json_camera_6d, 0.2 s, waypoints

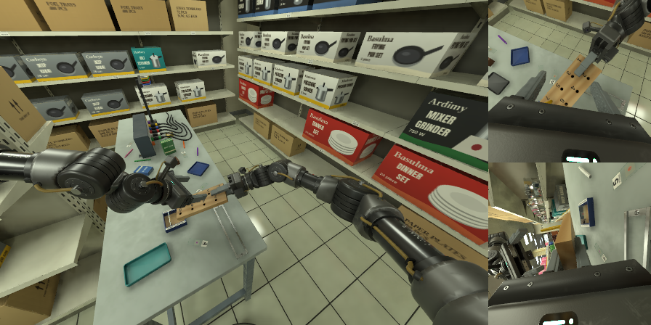R -114 126 642, -94 35 0, 24 62 75, 20. L -171 87 559, 41 8 91, 73 57 -38, 86. Base. Camera 1486, 0 -78 -63
{"right": {"position": [-0.114, 0.126, 0.642], "rotation": [-0.262, -0.702, 0.663, 0.238, 0.619, 0.749], "gripper": 0.020}, "left": {"position": [-0.171, 0.087, 0.559], "rotation": [0.550, -0.818, -0.171, 0.730, 0.569, -0.378], "gripper": 0.086}, "base": [0.000, 0.000, 0.000]}

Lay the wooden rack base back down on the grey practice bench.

{"right": {"position": [-0.121, 0.124, 0.637], "rotation": [-0.377, -0.742, 0.554, 0.172, 0.532, 0.829], "gripper": 0.000}, "left": {"position": [-0.149, 0.086, 0.561], "rotation": [0.687, -0.720, -0.100, 0.638, 0.663, -0.390], "gripper": 0.095}, "base": [0.000, 0.000, 0.000]}
